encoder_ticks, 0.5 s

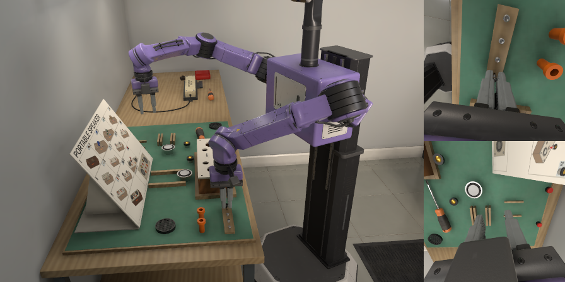R joints 117 37 67 71 -31 -112 -13, 599 -258 203, 0 0 -100, 99 -17 0, 36. L joints 127 42 39 106 -48 -72 -43, 492 229 46, 0 0 -100, 94 -34 0, 8. Torso joints 689. Base. Camera 871 1084 732, -33 -83 -45, -92 39 -4
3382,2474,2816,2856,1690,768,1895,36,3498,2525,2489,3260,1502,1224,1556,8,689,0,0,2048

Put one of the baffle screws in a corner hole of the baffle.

3383,2473,2816,2856,1691,768,1894,36,3583,2381,2585,3246,1684,1137,1671,6,689,0,0,2048
